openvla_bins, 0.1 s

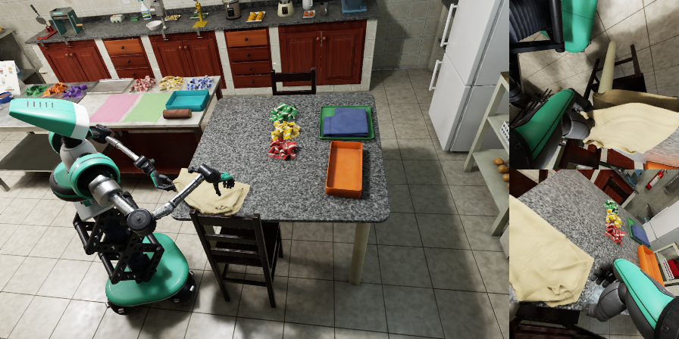R -158 99 1618, 9 78 63, 42 -60 68, 45, tips 15 17 124, 21 76 126, 4 77 125, -13 77 122, -28 79 110. L -468 81 1921, 99 14 -5, 12 -95 -29, 0, tips 8 -53 118, 20 -48 123, 4 -63 129, -13 -50 122, -28 -51 109. Base. Camera 2109, -13 -73 -68

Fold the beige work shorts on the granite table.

126 135 138 123 126 128 128 128 128 128 128 128 128 128 128 128 128 128 128 128 128 128 128 128 128 128 128 128 0 128 128 128 128 128 128 128 128 128 128 128 128 128 128 128 128 128 128
